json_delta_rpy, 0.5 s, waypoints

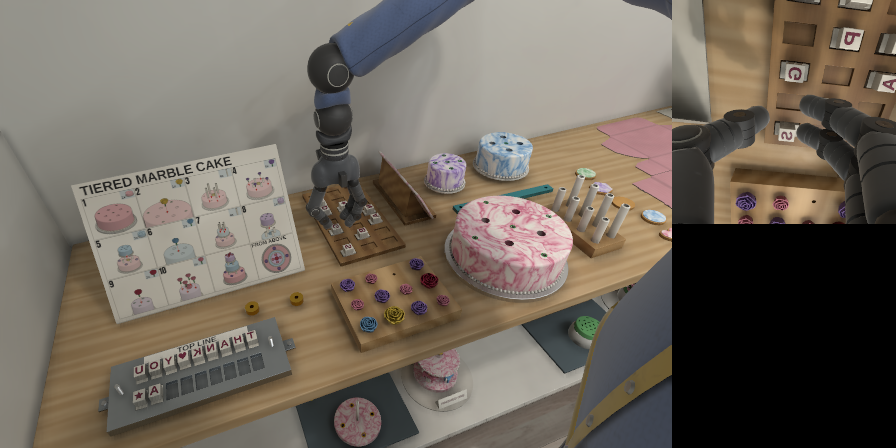R 704 -363 936, 0 0 -100, -53 -85 0, 27, tips 0 -26 177, 15 24 178, -15 24 178. Camera 244 271 1563, 46 -62 -64, -82 -57 -3

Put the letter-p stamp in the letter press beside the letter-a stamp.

{"arm": {"position": {"x": 28.4, "y": -94.5, "z": -16.9}, "rotation": {"roll": -0.3, "pitch": -0.1, "yaw": -0.1}, "thumb": {"thumb_x": 0.0, "thumb_y": 0.8, "thumb_z": 0.0}, "index": {"index_x": 0.0, "index_y": -0.6, "index_z": 0.0}, "middle": {"middle_x": 0.0, "middle_y": -0.7, "middle_z": 0.0}}}
